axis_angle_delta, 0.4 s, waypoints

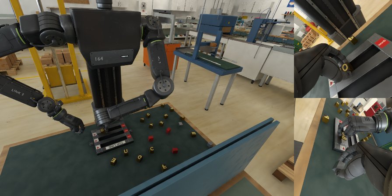R 124 -223 905, 0 0 -100, 47 88 0, 19, tips 13 23 104, 20 54 105, 5 55 105, -8 34 49, -18 33 44. L 154 -85 889, -3 1 -100, 100 -1 -3, 19, tips 14 -21 104, 20 -53 105, 6 -53 105, -8 -35 47, -18 -35 43. Base. Camera 751 -171 1474, -73 42 -54, 46 88 5

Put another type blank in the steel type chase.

right position: 0.4 0.4 2.9; rotation: -0.08 0.20 -0.98 2.7; gripper: 0.5; thumb: 0.2 1.4 -0.4; index: -0.1 -0.8 -0.2; middle: 0.0 -0.8 -0.3; ring: 0.0 0.1 -0.1; little: 0.0 0.1 -0.1
left position: 0.0 -0.1 0.0; gripper: 2.1; thumb: 0.0 0.1 0.0; index: 0.0 -0.1 0.0; middle: 0.0 -0.1 0.0; ring: 0.0 0.1 0.0; little: 0.0 0.0 0.0
base: 0.0 0.0 0.0
